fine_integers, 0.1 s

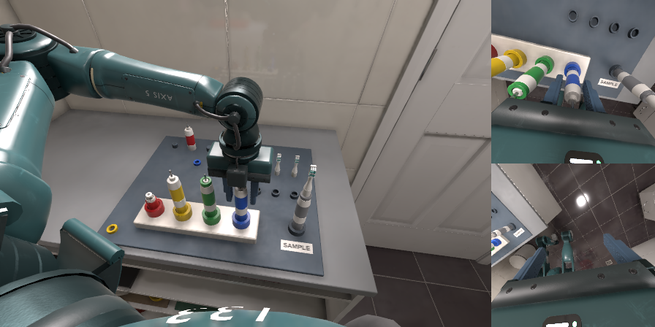R 395 -271 341, 0 0 -100, 0 -100 0, 110. L 362 192 121, 1 1 -100, 34 -94 0, 39. Base. Head 29 42. Camera 103 40 484, 65 36 -67, 48 -88 0
39492,-27120,34110,31414,0,-3,11000,36184,19160,12097,-30911,-5332,-154,3881,0,0,0,5001,7359

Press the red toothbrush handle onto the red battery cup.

39478,-27128,34099,31416,0,0,11000,36127,19127,15578,-30922,-5339,-145,3881,-17,14,2,4982,7356
